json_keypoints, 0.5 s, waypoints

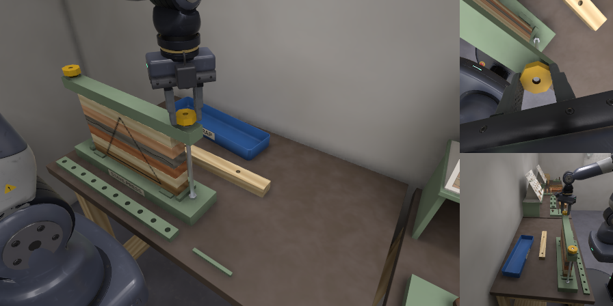R 372 -15 1067, 0 0 -100, 82 -57 0, 38. Base. Camera 26 -363 1363, 64 45 -62, 58 -81 2
{"arm": {"points": [372.6, -15.0, 1186.9, 348.6, 1.9, 1066.9, 396.1, -31.1, 1066.8]}, "base": [0.0, 0.0, 0.000]}

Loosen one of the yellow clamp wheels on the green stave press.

{"arm": {"points": [370.9, -14.7, 1185.9, 350.8, -26.7, 1065.8, 392.5, -3.2, 1066.0]}, "base": [0.1, -0.3, 0.000]}
